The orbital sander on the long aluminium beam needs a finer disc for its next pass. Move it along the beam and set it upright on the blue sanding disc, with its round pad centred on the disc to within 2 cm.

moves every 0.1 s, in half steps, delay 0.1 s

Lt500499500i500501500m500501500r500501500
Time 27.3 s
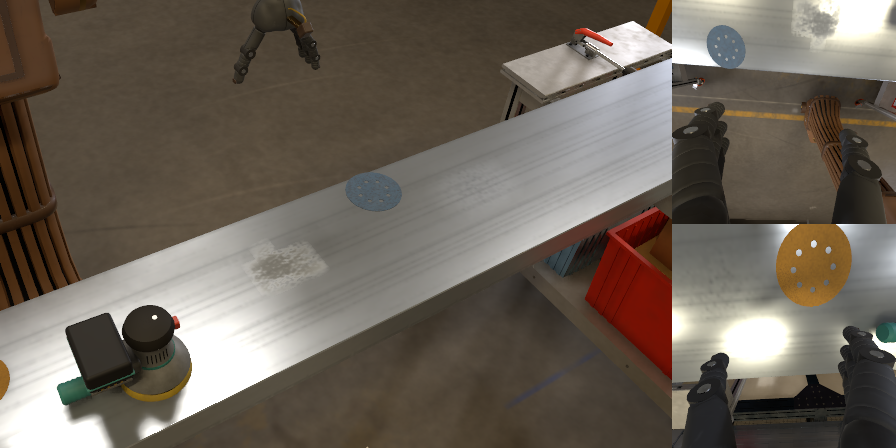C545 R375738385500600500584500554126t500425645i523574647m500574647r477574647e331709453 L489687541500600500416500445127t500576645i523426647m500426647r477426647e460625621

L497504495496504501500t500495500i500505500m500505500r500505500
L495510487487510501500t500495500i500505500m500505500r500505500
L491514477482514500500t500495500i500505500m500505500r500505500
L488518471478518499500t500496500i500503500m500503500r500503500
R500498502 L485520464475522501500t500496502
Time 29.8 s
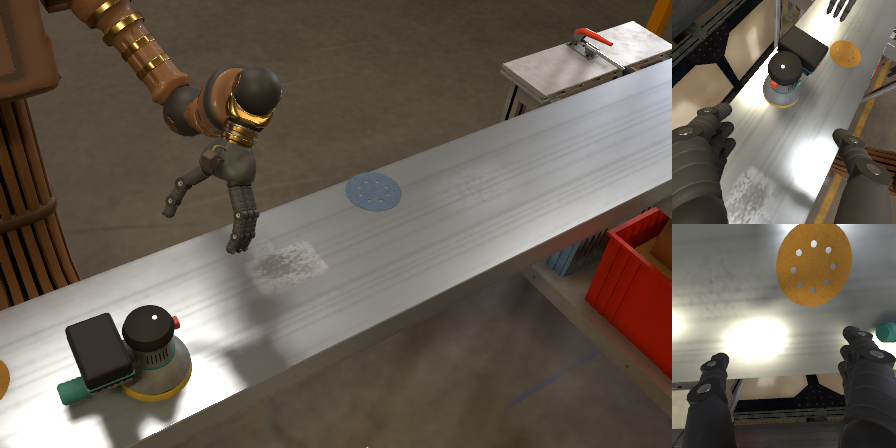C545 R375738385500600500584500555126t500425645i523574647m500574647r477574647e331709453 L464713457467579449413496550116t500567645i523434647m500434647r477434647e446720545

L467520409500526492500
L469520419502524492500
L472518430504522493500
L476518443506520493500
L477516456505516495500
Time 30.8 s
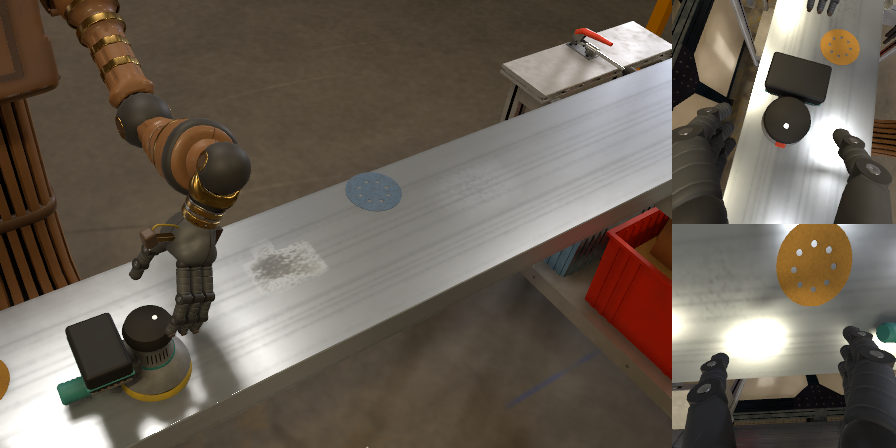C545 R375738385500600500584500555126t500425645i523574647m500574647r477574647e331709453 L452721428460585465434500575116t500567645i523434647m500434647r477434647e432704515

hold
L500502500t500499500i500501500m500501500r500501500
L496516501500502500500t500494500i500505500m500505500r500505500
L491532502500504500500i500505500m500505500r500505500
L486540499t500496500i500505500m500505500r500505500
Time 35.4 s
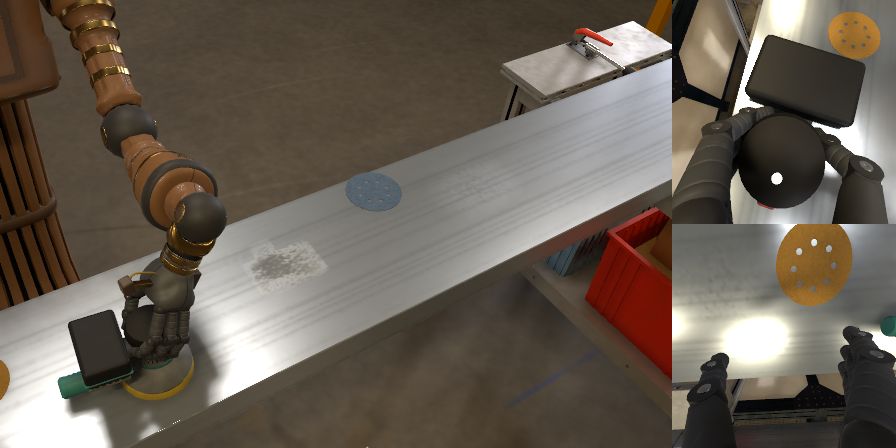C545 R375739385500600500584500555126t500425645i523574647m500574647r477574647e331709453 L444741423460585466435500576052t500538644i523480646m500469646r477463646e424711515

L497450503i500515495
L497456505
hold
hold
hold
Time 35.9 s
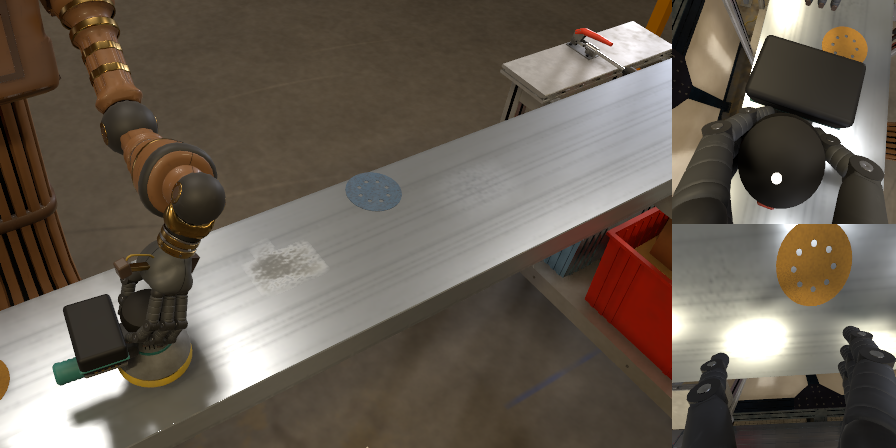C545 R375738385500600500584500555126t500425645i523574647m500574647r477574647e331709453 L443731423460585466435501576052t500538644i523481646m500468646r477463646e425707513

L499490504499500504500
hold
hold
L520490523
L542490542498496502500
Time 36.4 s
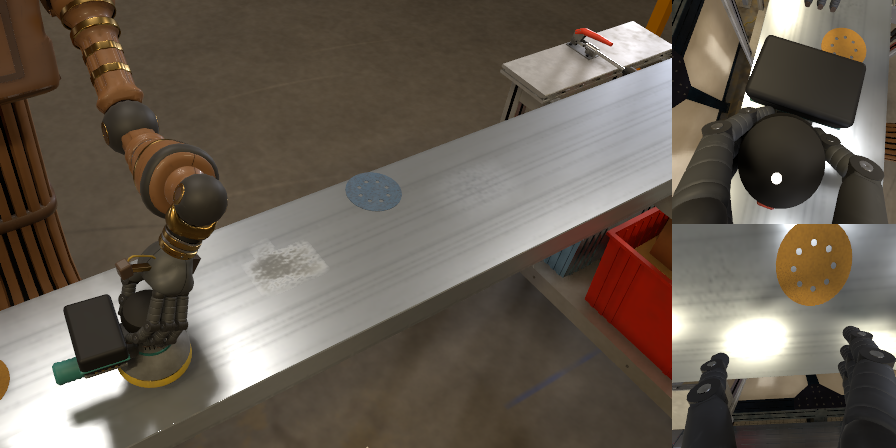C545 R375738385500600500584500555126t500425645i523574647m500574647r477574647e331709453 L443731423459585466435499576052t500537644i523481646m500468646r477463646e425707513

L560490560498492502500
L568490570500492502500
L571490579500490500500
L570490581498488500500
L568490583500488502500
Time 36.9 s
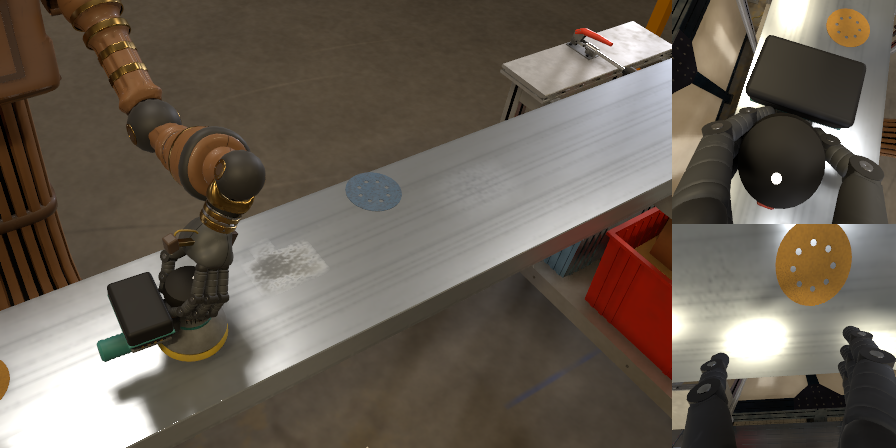C545 R375738385500600500584500555126t500425645i523574647m500574647r477574647e331709453 L459731438462585463430500572052t500537644i523481646m500468646r477463646e435714525

L570490583500488502500
L572490583500488502500
L572490583500488502500
L570488583500488502500
L567488585500488502500
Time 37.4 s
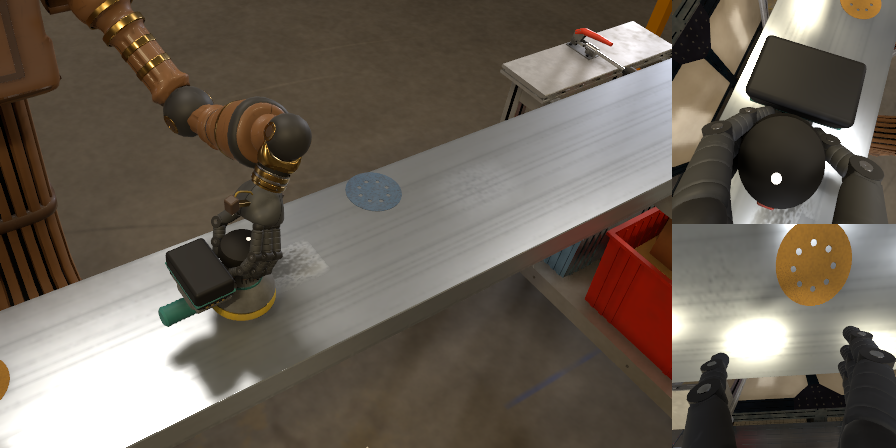C545 R375738385500600500584500555126t500425645i523574647m500574647r477574647e331709453 L479731459467584458422501563052t500537644i523481646m500469646r477463646e448717544

L567486585498488500500
L567488585498488500500
L567488585500488502500
L567488586500486502500
L565488588498486500500
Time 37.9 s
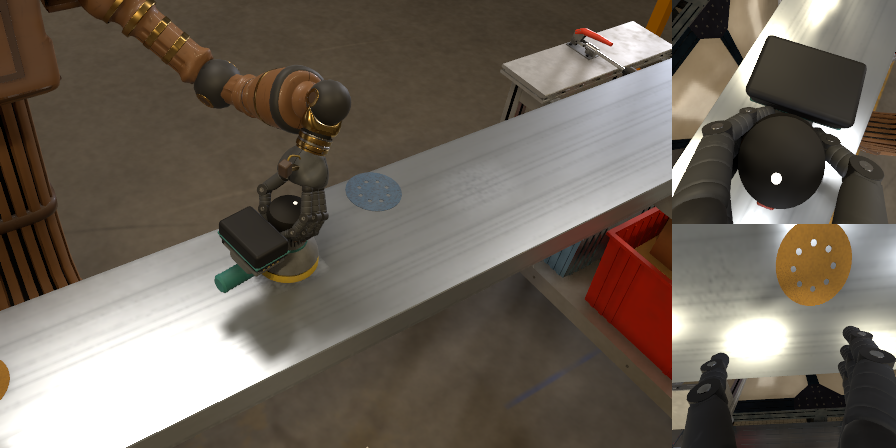C545 R375738385500600500584500554126t500425645i523574647m500574647r477574647e331709453 L498730481472584454416501554052t500537644i523481646m500469646r477463646e460714565

L563488588498486500500
L562486590500484502500
L562486590500482502500
L562486590500484500500
L560486589500484500500
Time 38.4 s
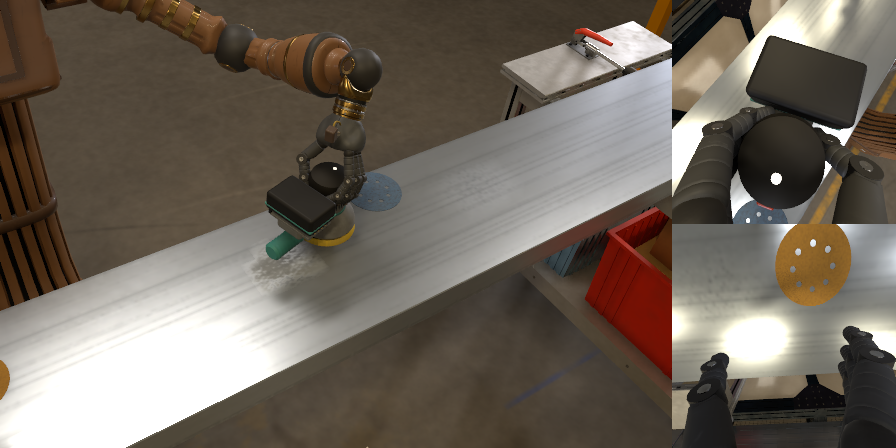C545 R375738385500600500584500555126t500425645i523574647m500574647r477574647e331709453 L517729505479584450409501541052t500537644i523481646m500469646r477463646e467706587

L558488589498482500500
R494498501 L559492587498482500500
L559502587498482500500
R496498501 L558512582498482500500
L546524570500482500500
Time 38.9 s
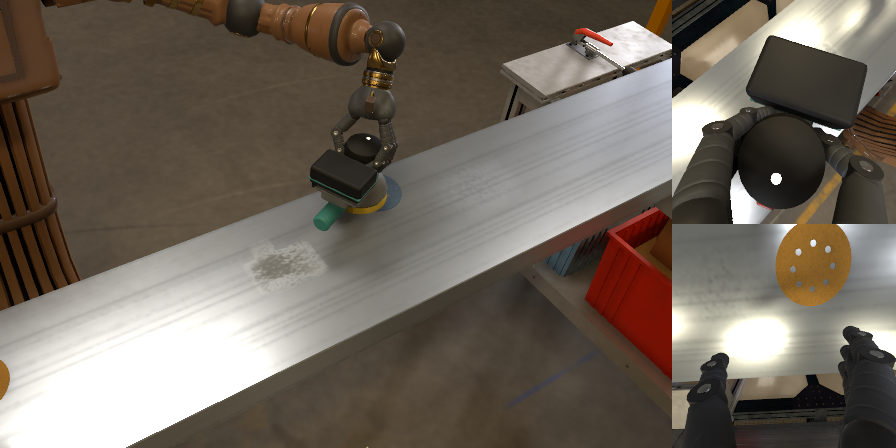C545 R375738385500600500584500555126t500425645i523574647m500574647r477574647e331709453 L534730528488584446403502525052t500537644i523481646m500469646r477464646e469696604

L533528552500486502500
L519526535500492500500
L508518518498496500500
L500512508
L495508503
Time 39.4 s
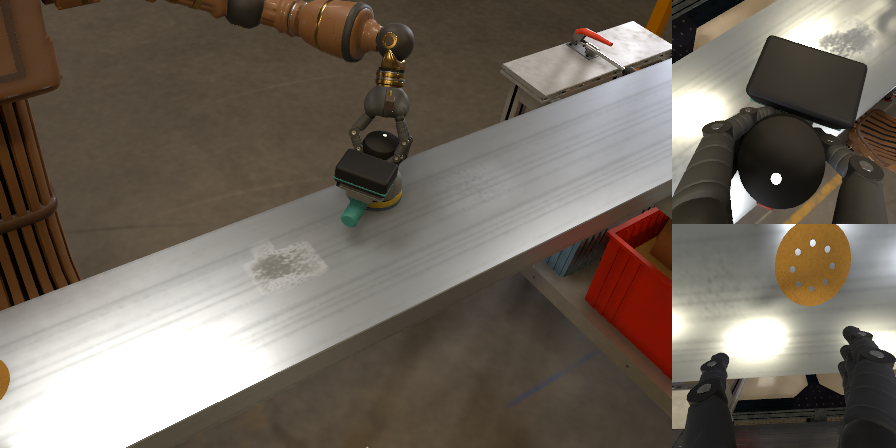C545 R375738385500600500584500555126t500425645i523574647m500574647r477574647e331709453 L544739541494584445401503515052t500537644i523481646m500469646r477464646e468694607

L495504503
L497500503
L497500503
L497500503500498502500
hold
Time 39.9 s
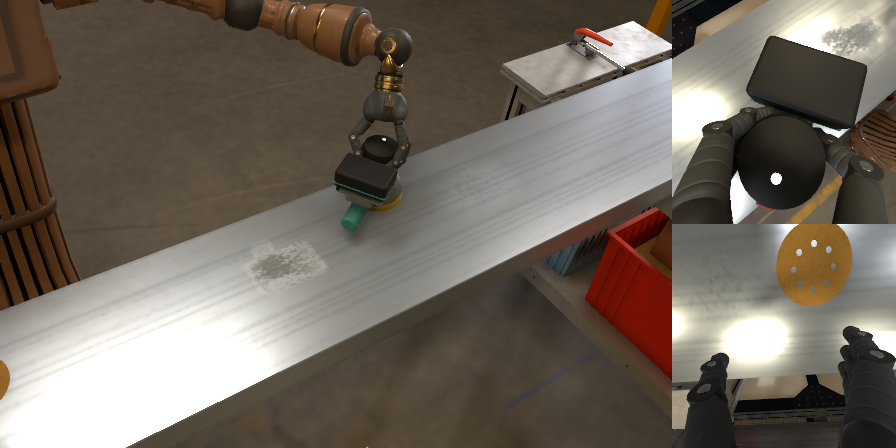C545 R375738385500600500584500555126t500425645i523574647m500574647r477574647e331709453 L544741541495584445401503515051t500537644i523481646m500469646r477463646e468696607

hold
L497506503500504500500t500483498i500511497m500512498r500516497
L497506503500506500500t500494499i500504499m500504499r500506499
L499506506500504502500t500501500i500499500m500499500r500499500
Lt500502500i500498500m500498500r500498500
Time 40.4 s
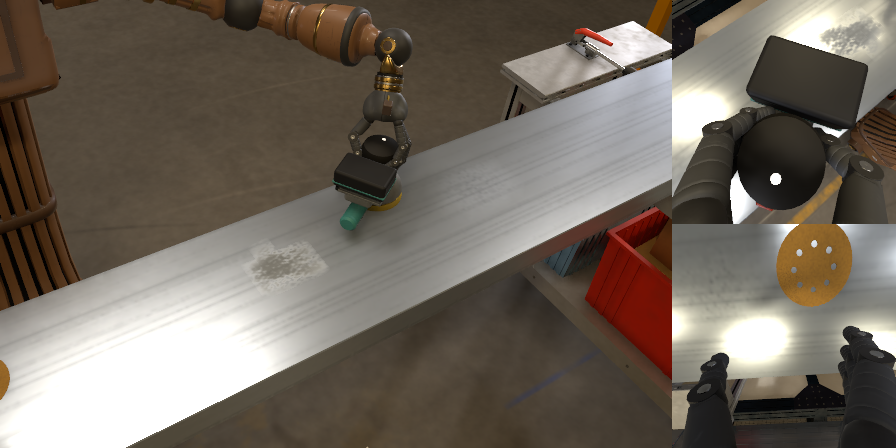C545 R375738385500600500584500555126t500425645i523574647m500574647r477574647e331709453 L543741541494584446401504516053t500538644i523481646m500468646r477463646e468696606

L499504506500502502500t500502500i500497500m500497500r500497500
Lt500503500i500496500m500497500r500496500
L499502504500502500500t500512501i500480500m500487500r500489500
L499502504t500520500i500467500m500479500r500482500
L500500502500502500500t500525500i500460498m500477500r500480500
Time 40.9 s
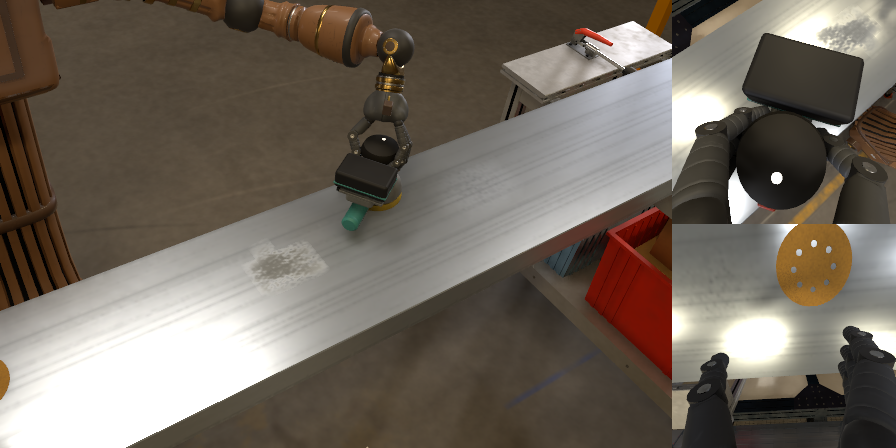C545 R375738385500600500584500555126t500425645i523574647m500574647r477574647e331709453 L543742541493584446402503518065t500544644i523472646m500462646r477457647e468696606

Lt500515500i500476499m500484500
Lt500506500i500490499r500494499
Li500500501r500499500
L500498502500502500500
Li500501500
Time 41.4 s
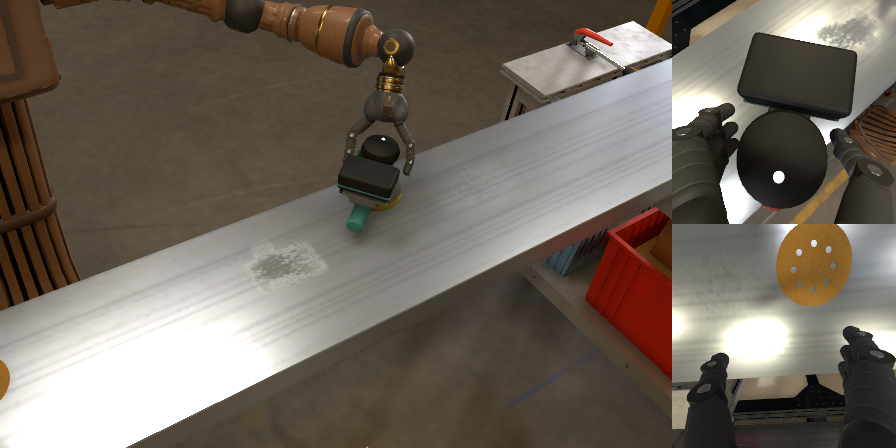C545 R375738385500600500584500555126t500425645i523574647m500574647r477574647e331709453 L543742542492584446402503519108t500563645i523437646m500439647r477438646e468696605

hold
L498498502
L498486508
L498472516
R498498500 L500460516500498500500
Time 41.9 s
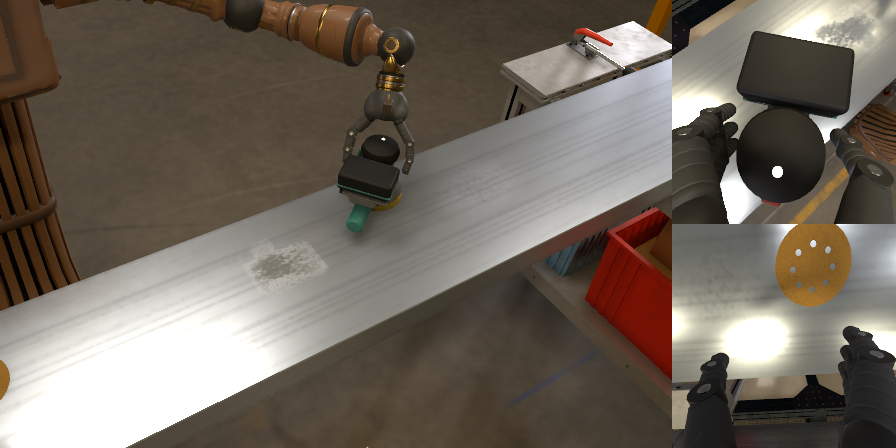C545 R375738386500600500584500555126t500425645i523574647m500574647r477574647e331709453 L543741543492584446402503520108t500564645i523438646m500438647r477438647e468695606

L503452515500496500500
L502444519500496500500
L501436523
L501432523500496502500
L502436521
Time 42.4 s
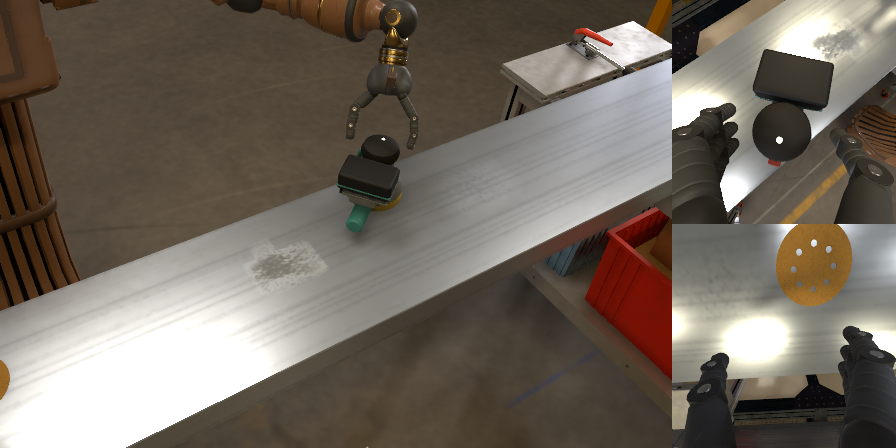C545 R375738385500600500584500554126t500425645i523574647m500574647r477574647e331709453 L544727547493584446402503517108t500564645i523438646m500438647r477438647e469687613

L500442516500496500500
L500448510
L499468504
hold
hold
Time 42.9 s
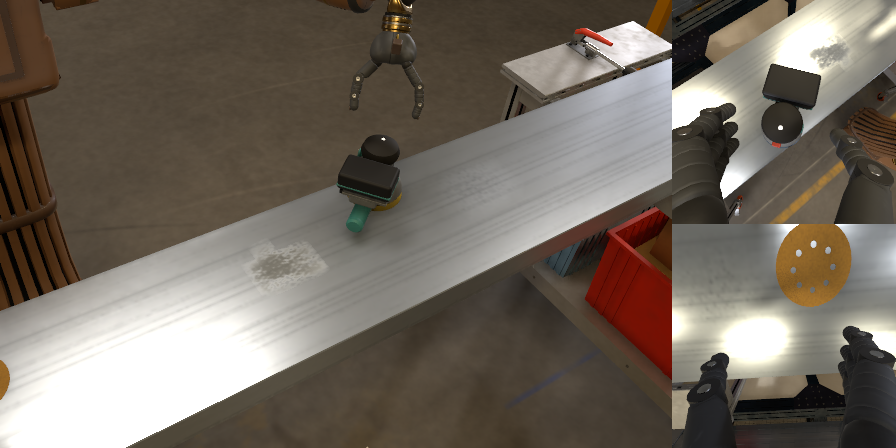C545 R375738385500600500584500555126t500425645i523574647m500574647r477574647e331709453 L544713551495584446401503514108t500564645i523438646m500438647r477438647e470679616

hold
hold
hold
hold
hold
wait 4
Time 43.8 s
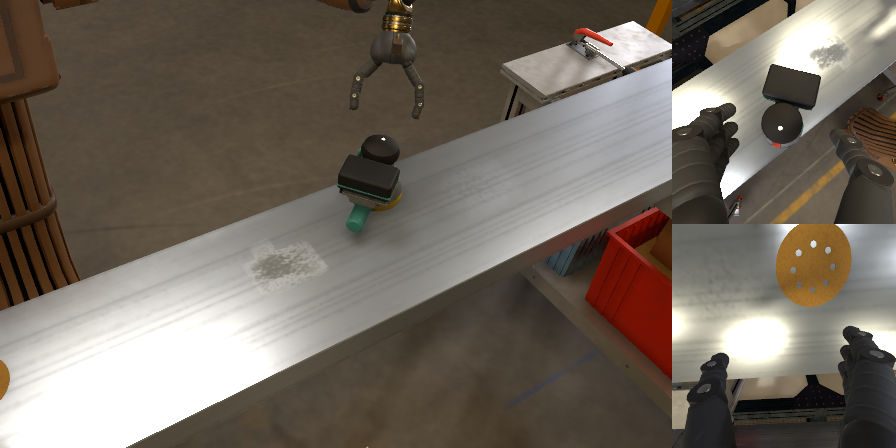C545 R375738385500600500584500555126t500425645i523574647m500574647r477574647e331709453 L544713551494584445401503514108t500564645i523438646m500438647r477438647e470679616

hold
hold
hold
hold
hold
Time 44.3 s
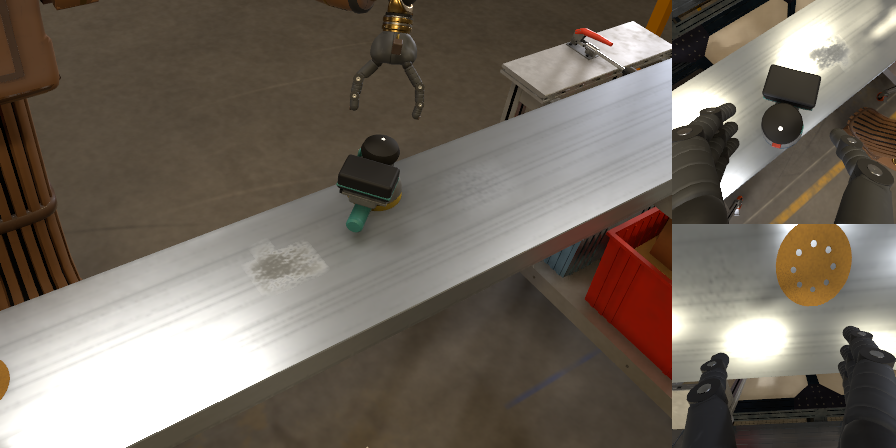C545 R375738385500600500584500554126t500425645i523574647m500574647r477574647e331709453 L544714550494584445401503514108t500564645i523438646m500438647r477438647e470679616

R498498500 L498498502
R502500500 L500498502
hold
L500500502
hold
hold
R498498500
R496498499 L500498498
hold
R500500500
done
